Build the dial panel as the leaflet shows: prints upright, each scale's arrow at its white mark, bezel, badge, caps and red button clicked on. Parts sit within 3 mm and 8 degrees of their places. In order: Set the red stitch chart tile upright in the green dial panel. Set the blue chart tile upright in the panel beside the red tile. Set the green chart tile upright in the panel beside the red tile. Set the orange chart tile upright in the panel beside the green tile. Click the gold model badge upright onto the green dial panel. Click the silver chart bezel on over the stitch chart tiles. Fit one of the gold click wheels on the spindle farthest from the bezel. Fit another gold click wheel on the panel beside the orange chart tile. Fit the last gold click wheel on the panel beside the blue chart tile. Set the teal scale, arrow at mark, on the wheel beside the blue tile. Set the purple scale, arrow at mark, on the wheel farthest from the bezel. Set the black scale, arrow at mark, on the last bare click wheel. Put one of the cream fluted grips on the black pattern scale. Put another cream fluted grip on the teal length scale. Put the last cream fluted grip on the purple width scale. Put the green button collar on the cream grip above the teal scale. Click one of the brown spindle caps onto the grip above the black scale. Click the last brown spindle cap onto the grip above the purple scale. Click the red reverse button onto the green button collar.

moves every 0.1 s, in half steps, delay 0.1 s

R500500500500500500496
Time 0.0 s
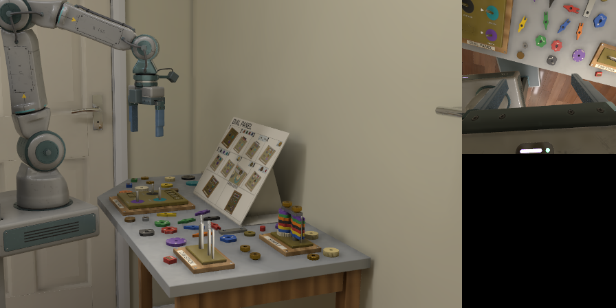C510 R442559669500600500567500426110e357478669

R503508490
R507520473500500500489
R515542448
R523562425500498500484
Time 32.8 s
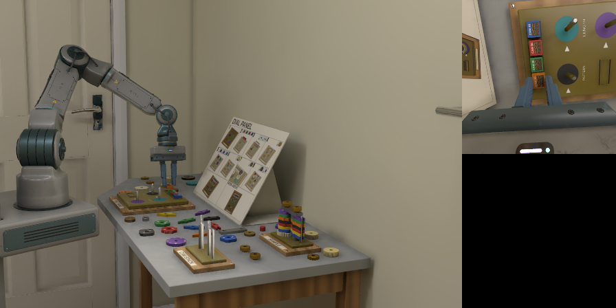C510 R450615748503596472407492463021e372517758

R500510500
R500506502
R502502504
R505500506
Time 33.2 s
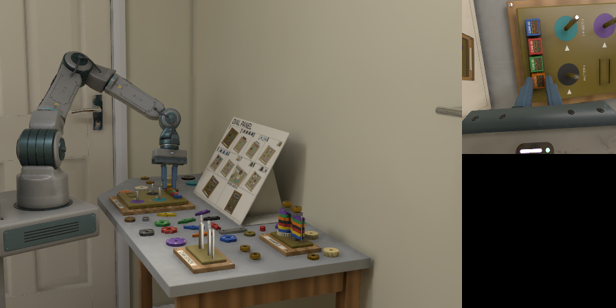C510 R450617748502595468408489463021e373519760

R503502506508500497500
R500502502515500492500
R500506500521500490500
R500506498517500490500
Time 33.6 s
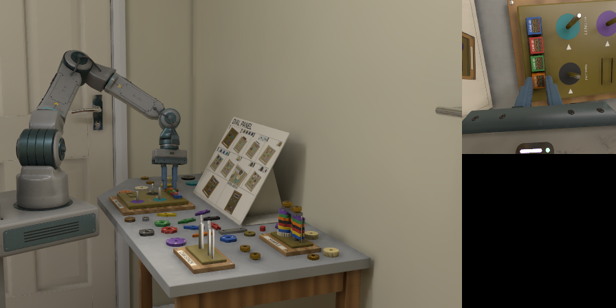C510 R451617748504597474407494463021e372516757

R500504498512500495500
R500504498504500498500
hold
hold
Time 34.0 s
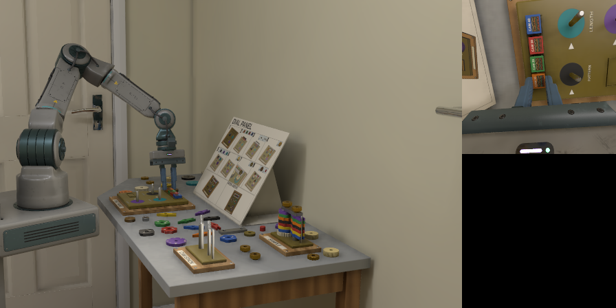C510 R451617748508598481407500463021e372513755

R500504500500500502510
hold
R500502500
hold
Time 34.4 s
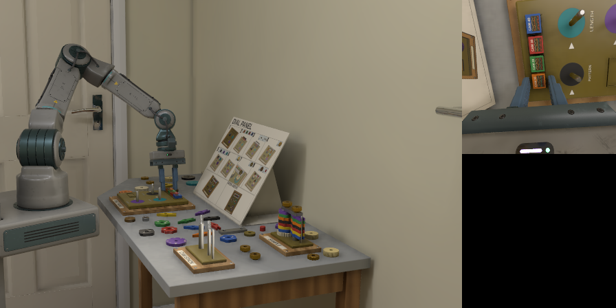C510 R451618748507598481407500463031e372513755

hold
hold
R499480506
R498462522
R504460564502498500500
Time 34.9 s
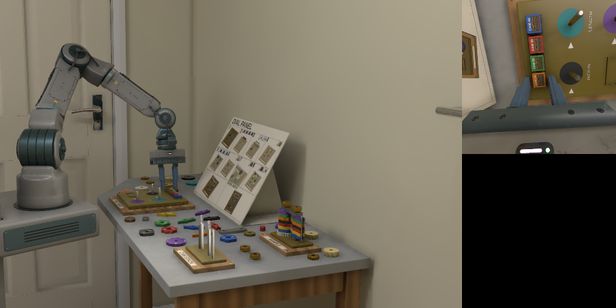C510 R450614750507598481407500463031e371512754

R516478605504498502500
R541506625504498502500e530554537
R564526620506498501500e558572542
R589530608506498503500e586578536
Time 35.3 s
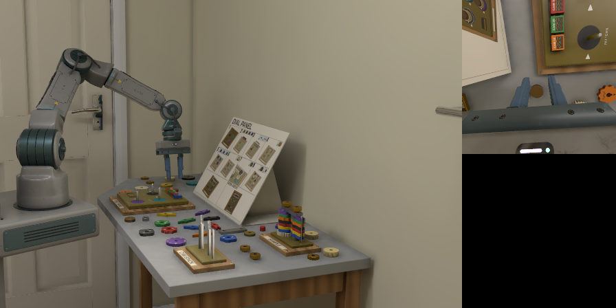C510 R457613772507598484408500461031e375521760

R606522596508498503500e605576522
R619510583508498503500e617576508
R620506575508498501500
R611502563506498501500
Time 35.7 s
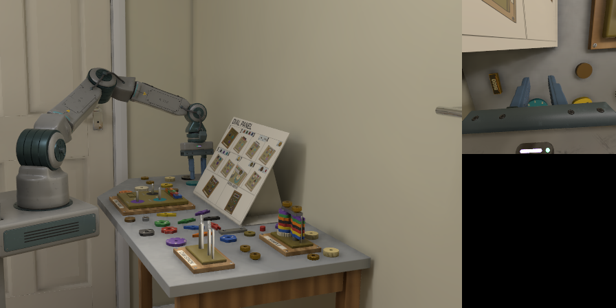C510 R479616790505599488408499460031e398536763

R595504551506498501500
R566508534
R538512518
R515510509
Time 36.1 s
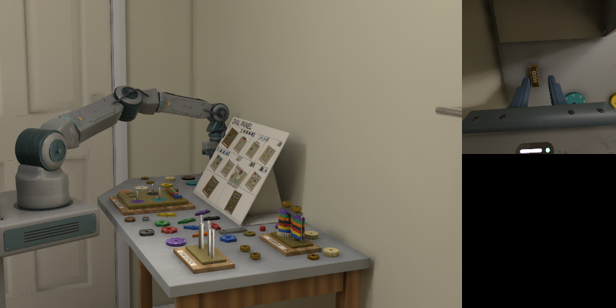C510 R493617797504599490409499459031e415548759

hold
hold
hold
hold
R502508498
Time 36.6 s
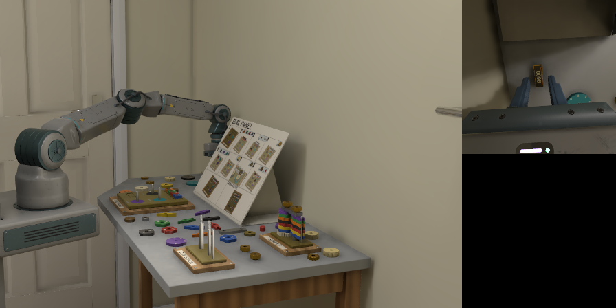C510 R493618798504599490409500459031e416549758

R502518498
R502526498
R500526500
R500520500
